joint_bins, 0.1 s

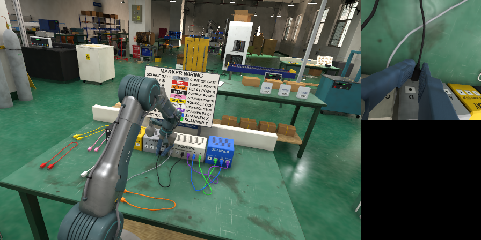R joints 19 34 94 17 55 -17, 595 -127 847, 5 24 -97, 21 95 24, 14. Torso joints 44. Base. Camera -337 -197 1481, 91 -3 -41, 0 -100 8

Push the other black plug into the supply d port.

128 129 126 128 129 128 0 128 128 128 128
